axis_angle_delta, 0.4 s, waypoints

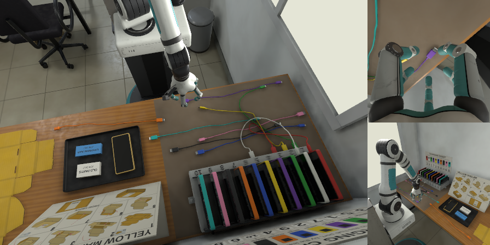R 375 150 877, 0 12 -99, -95 30 4, 73, tips 0 -45 146, 42 -14 147, 26 36 146, -26 36 147, -43 -14 146. Base. Camera 803 66 1599, -38 6 -92, 20 98 -2

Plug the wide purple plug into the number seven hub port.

position: -0.1 2.0 -2.4; rotation: 0.40 -0.22 -0.89 0.9; gripper: 7.3; thumb: 0.0 0.0 0.0; index: 0.0 0.0 0.0; middle: 0.0 0.0 0.0; ring: 0.0 0.0 0.0; little: 0.0 0.0 0.0
base: 0.0 0.0 0.0
